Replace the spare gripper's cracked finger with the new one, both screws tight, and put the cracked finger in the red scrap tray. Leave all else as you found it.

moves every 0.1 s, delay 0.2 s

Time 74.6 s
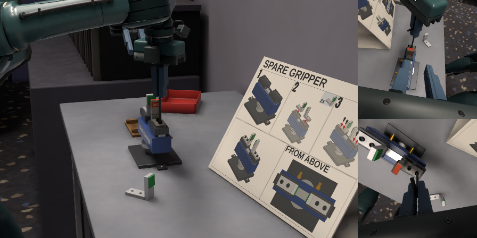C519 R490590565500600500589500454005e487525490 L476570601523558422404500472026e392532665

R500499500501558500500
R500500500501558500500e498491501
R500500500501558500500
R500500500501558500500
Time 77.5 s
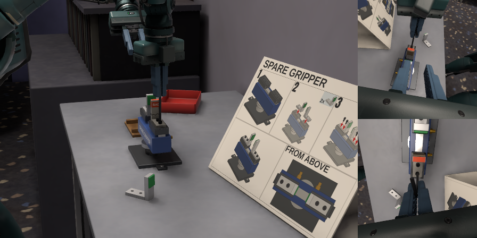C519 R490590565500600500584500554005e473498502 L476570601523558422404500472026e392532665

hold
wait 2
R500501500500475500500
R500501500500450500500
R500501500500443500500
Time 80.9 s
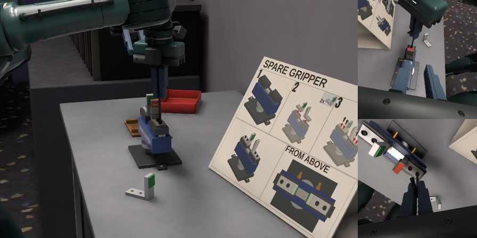C519 R490591566500600500593500464005e487526491 L475570601523558422404500472026e392532665

R500497500500550500500e498491501
R501499500500557500500
R501499500501558501500
R500500499501557500500e498492500
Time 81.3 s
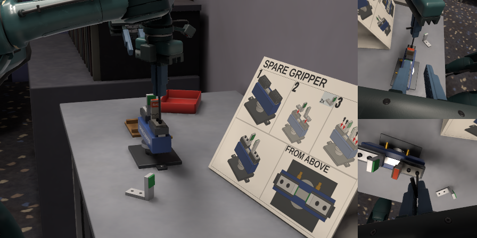C519 R490589565500600500566500425005e486523491 L475570601523558422404500472026e392532665

R500500499500558500500
R499500500501559500500
R500499500501558500500e497490501
R500499500500558500500
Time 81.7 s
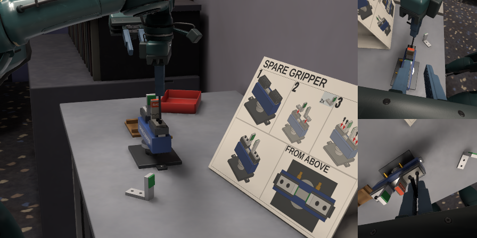C519 R490589565500600500483500401005e485520491 L476570601523558422404500472026e392532665

R500500500500558500500
R500500500501558500500
R499500499501558500500e495487503
R499500500500558500500
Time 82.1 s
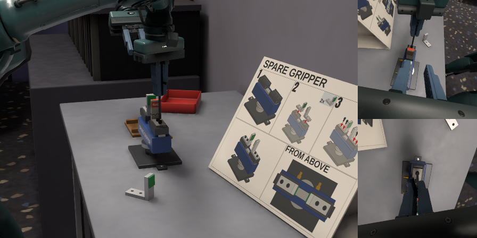C519 R490589565500600500412500452005e484516492 L476570601523558422404500472026e392532665

R499499501500558500500
R500499500500558500500
R500499500501559500500
R499500500501558500500e493486506
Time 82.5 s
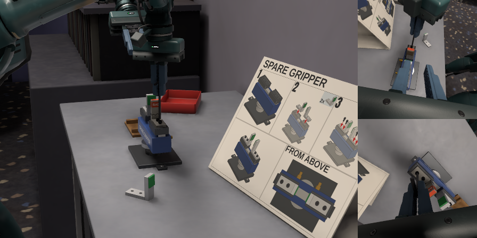C519 R490589565500600500404500527005e482511494 L475570601523558422404500472026e392532665

R499500501500558500500
R500500501500558500500
R500500501500557500500
R500499500501558500500e489486509
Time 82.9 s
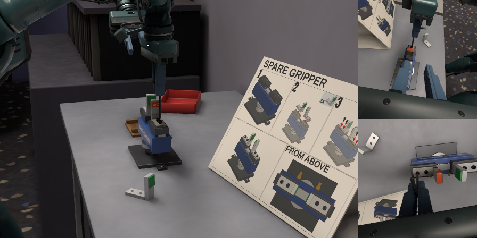C519 R490589565500600500472500596005e479505496 L476570601523558422404500472026e392532665

R500499500501558500500
R500500500500551501500
R500501501500541501500
R501502501500524500500
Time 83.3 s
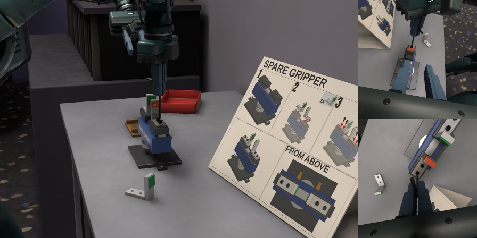C519 R490589565500600500547500588005e474499500 L476571601523558422404500472026e392532665

R500503500500508500500
hold
hold
hold
